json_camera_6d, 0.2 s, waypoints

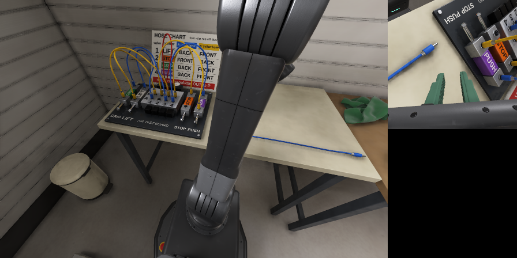R 154 -96 634, -57 47 68, -59 -81 6, 25. Base. Head 13 48. Camera 506, 0 -67 -74
{"arm": {"position": [0.154, -0.096, 0.634], "rotation": [-0.577, 0.363, -0.732, -0.589, -0.805, 0.065], "gripper": 0.025}, "base": [0.000, 0.000, 0.000], "head": [0.228, 0.839]}

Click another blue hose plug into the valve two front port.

{"arm": {"position": [0.159, -0.087, 0.627], "rotation": [-0.647, 0.212, -0.732, -0.483, -0.857, 0.179], "gripper": 0.025}, "base": [0.000, 0.000, 0.000], "head": [0.228, 0.839]}
